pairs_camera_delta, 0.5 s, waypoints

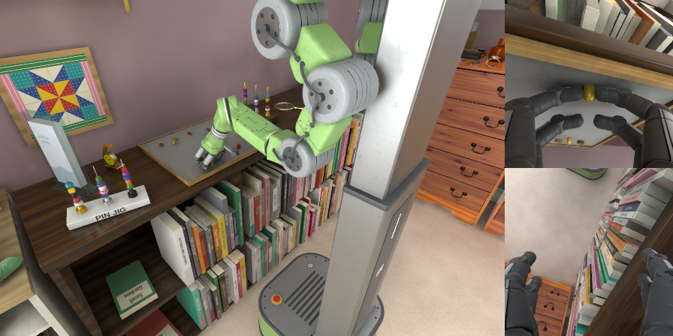R 482 -301 1271, 3 83 55, -93 -18 32, 126, tips 18 -74 147, 18 74 147, -18 74 147, -18 -74 147. L -166 -21 999, -38 61 69, -52 48 -71, 11, tips 18 13 131, 18 -14 131, -18 -14 131, -18 14 130. Base. Camera 549, -3 -83 -55

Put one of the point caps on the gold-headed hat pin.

L: position x=+0 y=+0 z=+0 grip=+1 thumb thumb_x=+0 thumb_y=+2 thumb_z=+0 index index_x=+0 index_y=+1 index_z=-1 middle middle_x=+0 middle_y=+9 middle_z=+0 ring ring_x=+0 ring_y=-9 ring_z=+0 | base forward=+0 left=+0 turn_left=+0.0
